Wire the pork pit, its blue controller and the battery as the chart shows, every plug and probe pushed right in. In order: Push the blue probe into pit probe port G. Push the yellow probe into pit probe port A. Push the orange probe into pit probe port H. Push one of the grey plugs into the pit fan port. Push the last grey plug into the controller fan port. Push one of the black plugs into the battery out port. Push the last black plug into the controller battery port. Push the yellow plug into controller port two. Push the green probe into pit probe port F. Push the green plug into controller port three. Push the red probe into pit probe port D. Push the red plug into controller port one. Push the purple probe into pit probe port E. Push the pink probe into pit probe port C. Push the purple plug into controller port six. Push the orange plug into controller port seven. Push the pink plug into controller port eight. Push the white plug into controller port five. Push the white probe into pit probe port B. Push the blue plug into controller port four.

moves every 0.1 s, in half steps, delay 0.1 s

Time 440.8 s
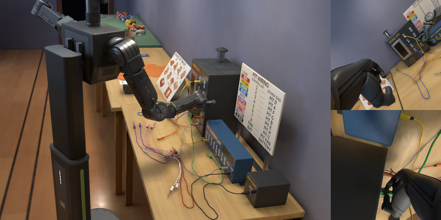C525 R561709712521513597478597491000t509529590i515547592m506538552r491536547l482535543e499677624 L439662766533594508408534479013t514478590i514442592m505463562r492466555l482467550e341592747

Rt505499500i500504499m500499508r500499504l501499504
R509500499501500497500t504495501i499507500r500499505l501498506
R498500497503500486500t505495501i499507500m500500503r500499504l501498506
R481500495506500475500t504496500i499505500m499500503r500500502l500499505
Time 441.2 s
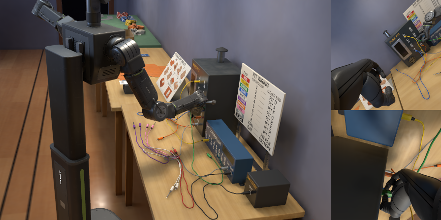C525 R562709712522513597478597492006t512525590i515552592m506537559r491534552l482533548e499677624 L440662766533594508408534479013t514478590i514442592m505463562r492466555l482467550e341592747

R465498493507500465500i500502500m499500503r500500502
R460498492509500464500t500503500i500497500m500500503r500500503
R468498494507500473500t499505500i500495500l500501500
R482500494i500495500
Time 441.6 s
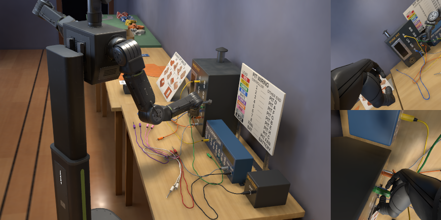C525 R557709712523505597496600495008t515524591i515554592m505536562r492534555l482532551e491681620 L440662766533594508408534479013t514478590i514442592m505463562r492466555l482467550e341591746

R492502495503500493500i501495500
R495502496i500500499
Rt500498500i500499499
Rt500501499i500495498m500500499r500501500l501500499
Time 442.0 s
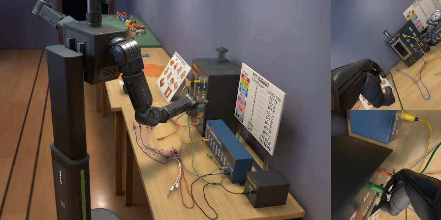C525 R557709711523503597501600497004t515527591i515551592m505536563r492533555l482533551e490681619 L440663766533594508408534479013t514478590i514442592m505463562r492466555l482467550e341591746

Rt501505497i502491497m500500497r500500498l501500498
Rt501508496i502490495r500500497
Rt501508496i502490495m500500497l501500498
Rt501506497i501492496m500500497r500500498l501500498
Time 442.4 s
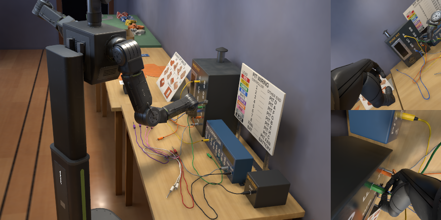C525 R556709711523503597501600497001t515528589i516548591m506537559r492533552l482533548e490681619 L440662766533594508408534479013t514478590i514442592m505463562r492466555l482467550e341591746

R498498497t500507497i501491496r500500498l500500498
Rt500505498i501494497m500500497r500500498l500500498
R501498497492500498500t500506498i501493497r500500498l500500498
R507498500477500493500t501507497i502492496m500500497r500501498
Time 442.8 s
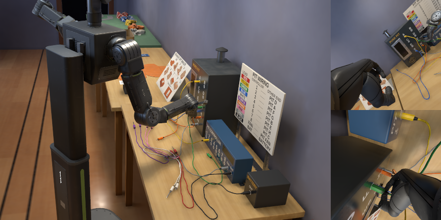C525 R556709711523504597501600496001t515528590i515547592m506537556r492533550l482533546e490681619 L440662766533594508408534479013t514478590i514442592m505463562r492466555l482467550e341591746

R513498502463500490500r500501498l500501498
R520496502456500489500t501508496i502491495m500501498
R524496504t501510496i501489494r500501499
R523498503497500499500t503512495i501488493m500501499l500501499
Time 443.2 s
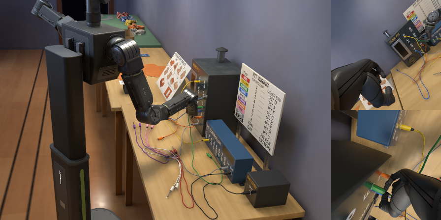C525 R557709711524522595506597476002t512528589i517548592m506537553r492534548l482534544e493680622 L439662766533594508408534479013t514478590i514442592m505463562r492466555l482467550e341591747

R518500503525502506500t504513494i501486491r500501499
R515500502543502509500t505515494i503485491r500501499
R516498500552502508500t506516492i504484489
R517496501554502507500i503484490
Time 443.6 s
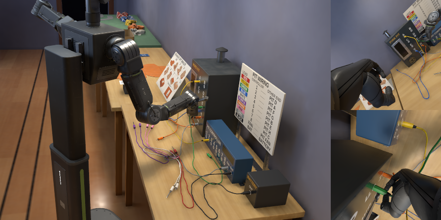C525 R557709712523506597502600493001t510529589i516547591m506538553r492536547l481535543e492681621 L439662766533594508408534479013t514478590i514442592m505463562r492466555l482467550e341592747

R519496500554502507500r500501500
R519496500552502508500
R519494500542502507500
hold
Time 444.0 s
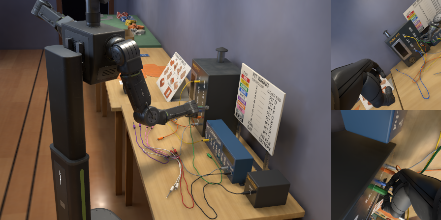C525 R558709712524480595497598521001t509529589i516547591m506538553r492536547l481535543e490681620 L439662766533594508408534479013t514478590i514442592m505463562r492466555l482467550e341591747

R518494499513502502500
hold
hold
hold
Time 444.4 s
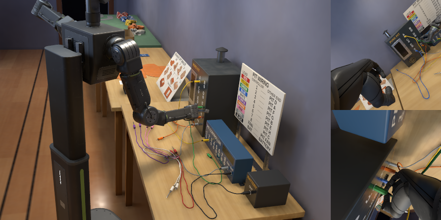C525 R558708712525476594496597526000t509529589i516547591m506538553r492536547l481535543e489681620 L439662766533594508408534479013t514478590i514442592m505463562r492466555l482467550e341591747

R511498498
R515494498t507511495i502489493m500499502r500499501l500500501e513496494
Rt505501500i500500498m500500505r500499502l501499503e517494490
Rt505495501i499507500m500499508r500498507l501498505
R512496497t505494501i499508500m500499507l500499503
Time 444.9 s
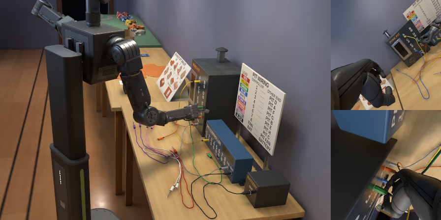C525 R558708712525476594496596526003t510528589i516550591m506537556r492535549l482534545e491681619 L439662766533594508408534479013t514478590i514442592m505463562r492466555l482467550e341592747

R502498496t504494501i499506500r500499505l500500502
Rt501497501r500500504l501500503
Ri500500501r500500503l501499504
Rt500501500r500500502
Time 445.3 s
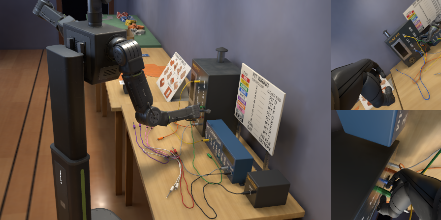C525 R559708711525475594496596526011t515523591i514557591m506536562r492534556l482533550e491681618 L440662766533594507408534479013t514478590i514442592m505463562r492466555l482467550e341591746

Ri500499500r500499500
Rr500500499
Rr500500498l501500500
hold
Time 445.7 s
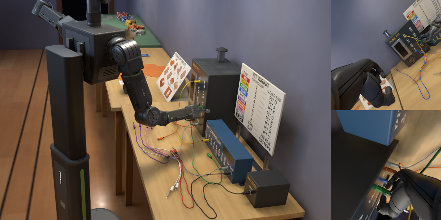C525 R559708711525475594496596526010t515524590i514555591m506536562r492534557l482532552e491681618 L440662766533594508408534479013t514478590i514442592m505463562r492466555l482467550e341591746

hold
R497498499l501500499
hold
Rl500500499
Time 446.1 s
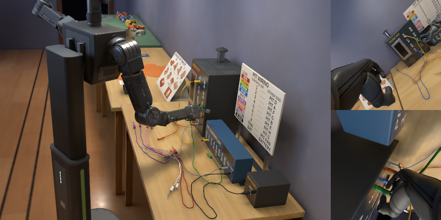C525 R559708711525475594496596526009t515524590i514555591m506536562r492534556l483532551e490681618 L440662766533594508408534479013t514478590i514442592m505463562r492466555l482467550e341591746

Rl500500499
hold
hold
R495500484496496493500
R491502466488492488500l500501499
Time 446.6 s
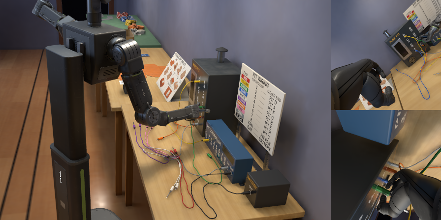C525 R559708711524476594497597526009t515524590i514555591m506536562r492534555l483532551e490681618 L440662766533594508408534479013t514478590i514442592m505463562r492466555l482467550e341591746

R484506435479484477500
R477510409471476468500e504492406
R475516386466470460500
R474518376463464455500t500498500i500501500
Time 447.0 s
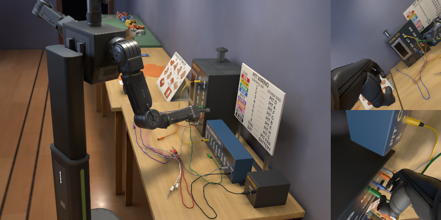C525 R555710699511487599510599512010t515524590i514555591m506536562r492534555l482533550e491680605 L440663766533594507408534479013t514478590i514442592m505463562r492466555l482467550e341591746

R480518374464462452500
R484514377463460450500i500502500
R490508384463460450500
R495504391463460450500
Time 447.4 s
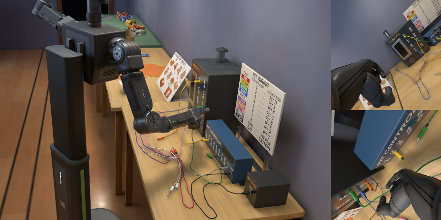C525 R552713679489509599537593496012t515522590i514557591m506536562r492534555l482533550e492674587 L440662766533594508408534479013t514478590i514442592m505463562r492466555l482467550e341591746

R501502398464460452500
R504500406464460452500
R506498414464458452500
R509496422464458452500
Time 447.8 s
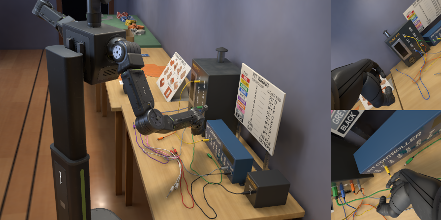C525 R552714663473535590563577489012t515522590i514558591m506536562r492534555l482533550e495666575 L440662766533594508408534479013t514478590i514442592m505463562r492466555l482467550e341591747

R511496430465458454500
R514498438465458454500
R513500445465458454500
R513502452466458453500
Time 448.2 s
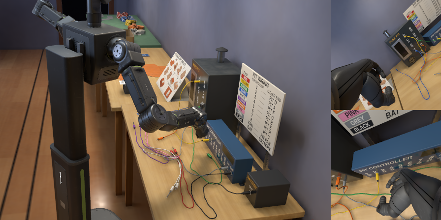C525 R554715651466560573583555493012t515522590i514558591m506536562r492534555l482533550e498658568 L440662766533594508408534479013t514478590i514442592m505463562r492466555l482467550e341591747

R512504458465458454500
R513504464465458454500
R514506468465458454500
R515508475465456454500
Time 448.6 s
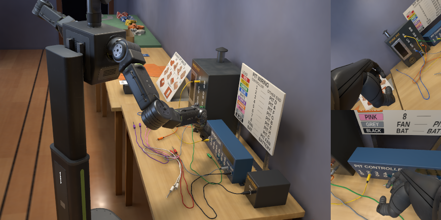C525 R556717644470581551595531506012t515522590i514558591m506536562r492534555l482533550e501653564 L440662766533594508408534479013t514478590i514442592m505463562r492466555l482467550e341591747

R514512480463458455500
R516512483462458453500
R513514487460460454500
R515516491460460454500
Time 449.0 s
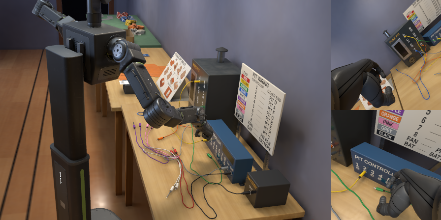C525 R560719641484595526596509525012t515522590i514558591m506536562r492534555l482533550e503651564 L440662766533594508408534479013t514478590i514442592m505463562r492466555l482467550e341591747

R516518495459462455500
R518520499457462456500
R519522500453464458500
R523526503452466459500
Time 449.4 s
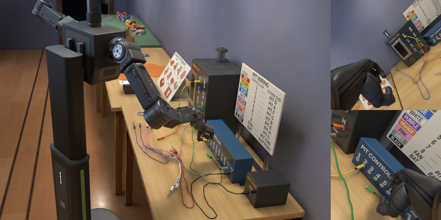C525 R563723639506600501589494546012t515522590i514558591m506536562r492534555l482533550e503655568 L440662766533594508408534479013t514478590i514442592m505463562r492466555l482467550e341591747

R522528505449468458500
R523532507447470459500
R521536508446472461500
R521538508445474463500e502538553
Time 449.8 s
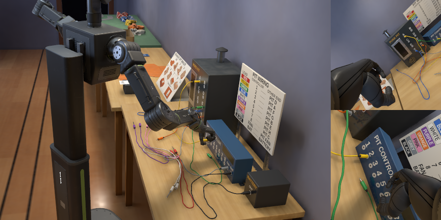C525 R568728640531592475577491563012t515522590i514558591m506536562r492534555l482533550e503661574 L440662766533594508408534479013t514478590i514442592m505463562r492466555l482467550e341591747

R516540507445478463500e501538556
R513540506447480467500e498536555
R508534505457484472500
R502526503469488479500
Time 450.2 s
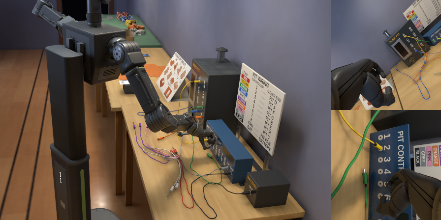C525 R572734640551573455568498573012t515522590i514558591m506536562r492534555l482533550e503667583 L440662766533594508408534479013t514478590i514442592m505463562r492466555l482467550e341591747

hold
hold
R499502498497500499500
hold
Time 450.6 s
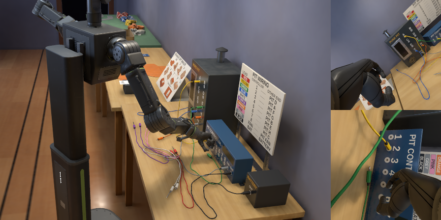C525 R572736640556567451566500575012t515522590i514558591m506536562r492534555l482533550e502669586 L440662766533594508408534479013t514478590i514442592m505463562r492466555l482467550e341591746

hold
hold
R501502502500496500500t500502500i500499500
R500504504500494500500t500505498i501495498m500500499r500500499l500500499
R502506511500490500500t500504500i500495500m500500501r500500501l500499500
